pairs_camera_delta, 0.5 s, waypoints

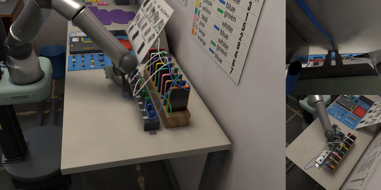R -140 -97 1158, -36 11 93, -90 23 -38, 11. Base. Camera 621, 4 -81 -59

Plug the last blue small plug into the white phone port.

position x=-3 y=-2 z=+5 rotation rx=+0.0 ry=+0.4 rz=+0.3 grip=+5 | base forward=+0 left=+0 turn_left=+0.0
